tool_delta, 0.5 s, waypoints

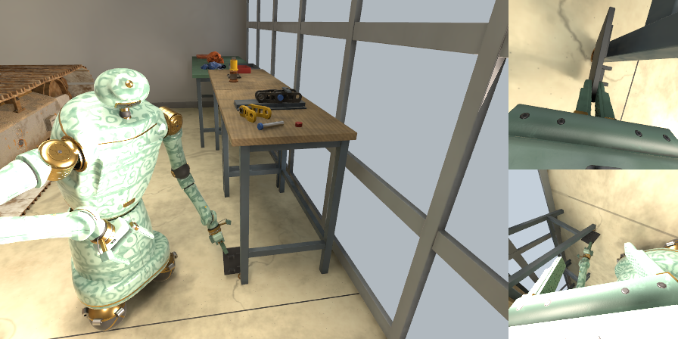R -364 657 760, 47 77 43, -66 63 -42, 100. L -137 1109 1269, 42 89 -20, 21 -31 -93, 8. Base. Camera 1281, 1 44 90, 100 -2 0

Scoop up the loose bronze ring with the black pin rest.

R500500500500501499500 L500502500500500500493 B500500500
